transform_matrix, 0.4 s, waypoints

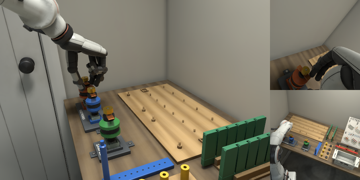R 550 18 970, 4 7 -100, 100 7 4, 32, tips 21 40 177, 33 93 178, 9 93 178, -14 57 94, -30 56 85. Camera 155 -610 1228, 65 66 -38, 69 -72 -5
matrix: -0.076 0.996 0.039 0.550 0.995 0.073 0.071 0.018 0.067 0.044 -0.997 0.970; gripper: 0.032; thumb: 0.021 0.040 0.177; index: 0.033 0.093 0.178; middle: 0.009 0.093 0.178; ring: -0.014 0.057 0.094; little: -0.030 0.056 0.085

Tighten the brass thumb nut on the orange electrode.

matrix: -0.110 0.993 0.037 0.552 0.992 0.107 0.072 0.016 0.067 0.044 -0.997 0.994; index: 0.034 0.093 0.179
